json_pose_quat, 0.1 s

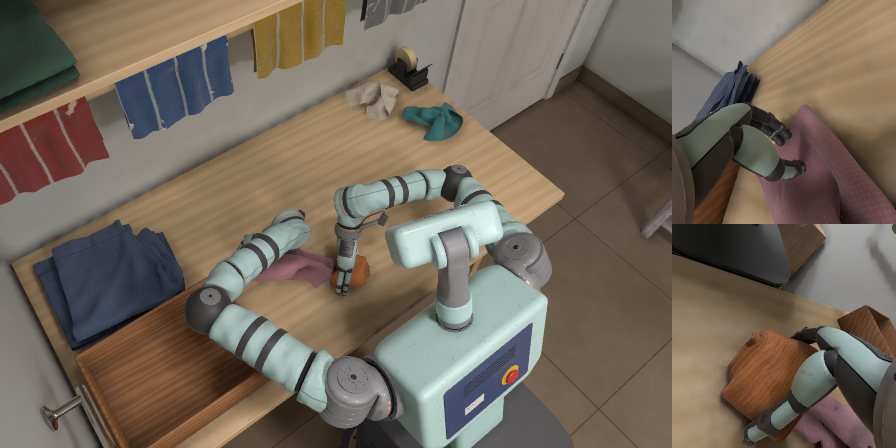R 417 -2 819, 7 -8 -99, -64 76 -11, 81, tips 13 -23 97, 18 101 97, 3 102 98. L 592 154 814, 2 1 -100, -76 -65 -2, 32, tips 13 -17 105, 18 -61 105, 3 -61 105. Base. Camera -108 453 2052, 44 -35 -83, -60 -80 2
{"right": {"position": [0.417, -0.002, 0.819], "rotation": [0.019, -0.340, 0.939, -0.050], "gripper": 0.081, "thumb": [0.013, -0.023, 0.097], "index": [0.018, 0.101, 0.097], "middle": [0.003, 0.102, 0.098]}, "left": {"position": [0.592, 0.154, 0.814], "rotation": [0.007, -0.909, 0.417, -0.006], "gripper": 0.032, "thumb": [0.013, -0.017, 0.105], "index": [0.018, -0.061, 0.105], "middle": [0.003, -0.061, 0.105]}, "base": [0.000, 0.000, 0.000]}

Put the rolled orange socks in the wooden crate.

{"right": {"position": [0.416, -0.002, 0.819], "thumb": [0.013, -0.023, 0.096]}, "left": {"position": [0.592, 0.153, 0.812], "thumb": [0.013, -0.017, 0.104], "index": [0.018, -0.062, 0.105], "middle": [0.003, -0.062, 0.105]}}
